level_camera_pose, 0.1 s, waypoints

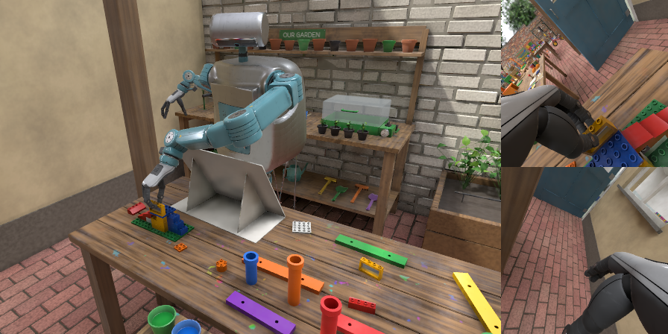R -426 437 1757, 0 100 0, -90 0 -43, 96, tips 15 -12 123, 21 106 124, 4 106 125. L -332 542 961, -2 100 -2, 59 3 81, 9, tips 16 -34 124, 24 -59 125, 6 -58 125. Base. Camera 654, -1 40 92, 100 2 0
R393609689500600500410500457096t500500500i500500500m500500500 L417635490498600498559503581009t500500500i500500500m500500500 B500500500

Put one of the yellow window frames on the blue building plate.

R393609689500600500410500456096 L417637490499600498559503581000t503463481i496519491m499518490
